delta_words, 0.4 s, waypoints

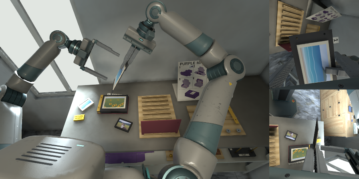R -76 415 519, -55 82 -17, -83 -53 16, 4. L -149 450 572, 83 53 -17, 54 -74 40, 126. Base. Camera 907, -5 74 67, 100 6 0

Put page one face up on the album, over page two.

R right 1 tipaway 0 close 4 L right 36 down 21 near 5 B500500500
